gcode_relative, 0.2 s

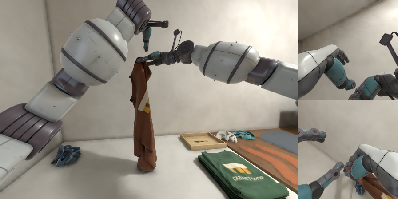R 858 -43 700, 0 98 -18, 100 0 0, 0, tips 21 46 153, 31 61 155, 5 59 153. L 838 -80 804, 91 -17 -37, -36 7 -93, 75, tips 21 -10 153, 30 -105 154, 6 -105 154. Base. Head -8 8. Camera 251 -13 565, 98 -14 -14, -14 -99 0

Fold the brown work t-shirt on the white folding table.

T2 G91 G1 X-6.4 Y2.8 Z4.1 A0.0 B0.0 C0.0 S74.9
